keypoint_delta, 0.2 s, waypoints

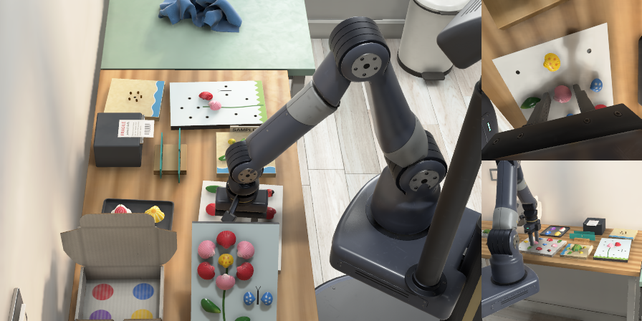R 47 1400 1141, -1 100 1, -100 -1 4, 47. Camera 2230, 3 72 70, 100 -4 0

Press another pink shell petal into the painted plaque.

R501500500474500501522500499
